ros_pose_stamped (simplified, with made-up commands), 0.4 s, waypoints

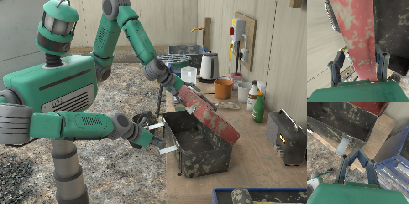R 546 32 1058, 42 70 -58, 86 -52 0, 0. L 551 291 1157, 55 52 -66, -48 -45 -75, 73. Base. Camera 1018 -780 1630, -49 78 -39, 86 52 -4
right_pose: {position: {x: 0.5464, y: 0.0317, z: 1.0577}, orientation: {x: -0.773, y: -0.436, z: -0.401, w: 0.226}}
right_gripper: {position: 0.0000}
left_pose: {position: {x: 0.5507, y: 0.2908, z: 1.1566}, orientation: {x: -0.836, y: 0.360, z: -0.165, w: 0.380}}
left_gripper: {position: 0.0733}
base: {forward: 0.0000, left: 0.0000, turn_left: 0.000}

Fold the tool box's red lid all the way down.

right_pose: {position: {x: 0.5469, y: 0.0303, z: 1.0577}, orientation: {x: -0.774, y: -0.436, z: -0.401, w: 0.226}}
left_pose: {position: {x: 0.5139, y: 0.2537, z: 1.0970}, orientation: {x: -0.808, y: 0.344, z: -0.189, w: 0.439}}
base: {forward: -0.0001, left: -0.0003, turn_left: 0.000}
